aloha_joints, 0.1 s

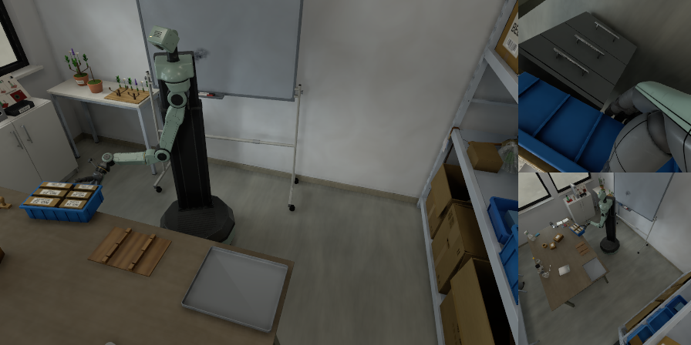R joints 96 15 75 62 -64 102, 227 -641 48, 81 -54 22, 17 -14 -98, 115, tips 20 -13 147, 28 125 149, 5 125 150, -16 126 146. Torso joints 572. Base. Camera 1835 97 1334, -77 16 -62, 20 98 2
[1.672, 0.268, 1.307, 1.089, -1.118, 1.776, 1.00, 0.020, -0.013, 0.147, 0.028, 0.125, 0.149, 0.005, 0.125, 0.150, -0.016, 0.126, 0.146, 0.572, 0.000, 0.000, 0.000]

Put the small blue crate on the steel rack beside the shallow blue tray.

[1.667, 0.273, 1.302, 1.086, -1.114, 1.781, 1.00, 0.020, -0.013, 0.148, 0.028, 0.125, 0.149, 0.005, 0.125, 0.150, -0.016, 0.126, 0.146, 0.572, 0.000, 0.000, 0.000]
